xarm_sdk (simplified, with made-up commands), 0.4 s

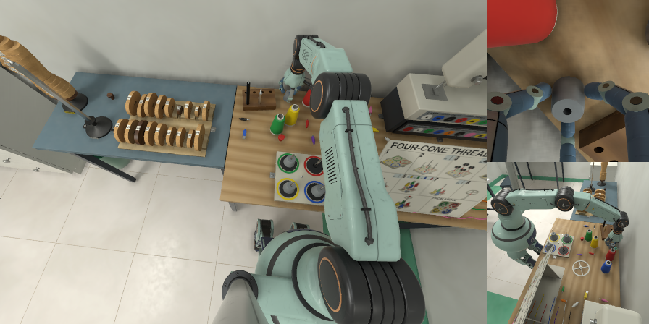R 681 68 29, 5 0 -100, -47 88 -2, 44, tips 0 -30 147, 26 15 146, -26 15 146. Base. Camera 29 216 740, 36 4 -93, 11 -99 0
arm.set_servo_cartesian([680.7, 67.8, 28.6, -178.9, 2.4, -151.9])
arm.set_gripper_position(263)
arm.move_thumb(0.0, -30.0, 146.8)
arm.move_index(26.0, 14.8, 146.1)
arm.move_middle(-26.1, 14.9, 146.1)
base.move(0.0, 0.0, 0.0)

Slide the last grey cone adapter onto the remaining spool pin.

arm.set_servo_cartesian([680.6, 67.8, 28.7, -178.9, 2.4, -151.9])
arm.set_gripper_position(120)
arm.move_thumb(0.0, -21.2, 146.7)
arm.move_index(19.4, 10.8, 146.5)
arm.move_middle(-19.7, 11.7, 146.4)
base.move(0.0, -0.1, 0.0)
